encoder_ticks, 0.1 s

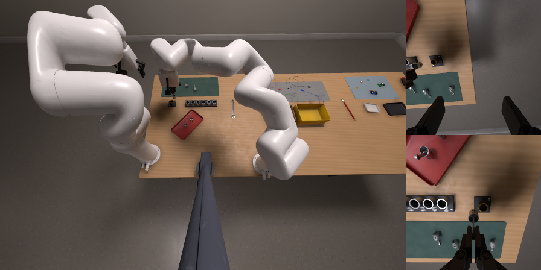R joints 50 49 10 61 -8 70 -126, 441 230 128, 0 0 -100, -10 100 0, 4. L joints -73 -26 53 131 22 67 148, 443 419 230, 0 0 -100, 0 100 0, 89. Camera -103 5 783, 37 3 -93, 8 -100 0
2615,2609,2167,2745,1954,2850,615,4,1217,1755,2655,3537,2300,2808,3735,89

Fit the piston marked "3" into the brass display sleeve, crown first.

2637,2680,2165,2642,1947,2878,624,0,1216,1756,2655,3536,2300,2809,3735,89
